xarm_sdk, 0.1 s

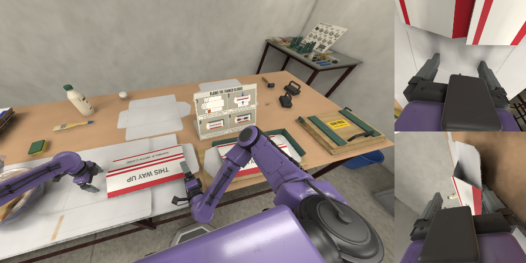R 408 -43 908, 97 13 -20, -21 1 -98, 94. L 507 399 862, 0 0 -100, -100 4 0, 93. Base. Head -17 50. Camera 121 -26 1545, 62 -19 -76, -29 -96 0
right.set_servo_cartesian([408.2, -43.3, 907.7, -101.7, 1.9, -82.6])
right.set_gripper_position(850)
left.set_servo_cartesian([506.7, 399.1, 862.4, 179.9, -0.2, -92.2])
left.set_gripper_position(845)
base.move(0.0, 0.0, 0.0)
head.move(-16.9, 49.9)

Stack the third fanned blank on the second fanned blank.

right.set_servo_cartesian([413.2, 10.0, 910.5, -101.7, 1.9, -82.7])
right.set_gripper_position(847)
left.set_servo_cartesian([505.8, 400.5, 852.8, 180.0, 0.0, -92.4])
left.set_gripper_position(846)
